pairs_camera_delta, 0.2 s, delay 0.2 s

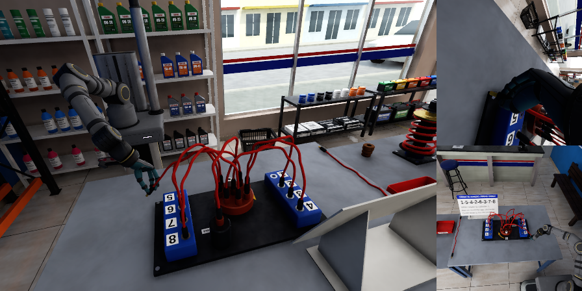R -231 148 714, 30 95 0, 49 -15 86, 10, tips 13 25 104, 19 47 105, 4 49 105. Base. Camera 531, -5 -87 -48

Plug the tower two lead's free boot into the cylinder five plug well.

position x=+6 y=-49 z=-25 rotation rx=-6.0 ry=+16.3 rz=-4.4 grip=-10 thumb thumb_x=+2 thumb_y=+20 thumb_z=-7 index index_x=-2 index_y=-13 index_z=-6 middle middle_x=+0 middle_y=-6 middle_z=-3 | base forward=+0 left=+0 turn_left=+0.0
